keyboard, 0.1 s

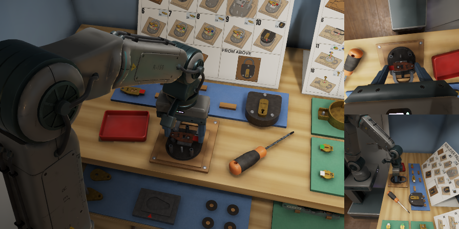R -9 684 537, 0 100 0, -97 0 26, 72. Camera 1584, -4 75 66, 100 6 0

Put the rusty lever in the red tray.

> a4 r10 w1 x14
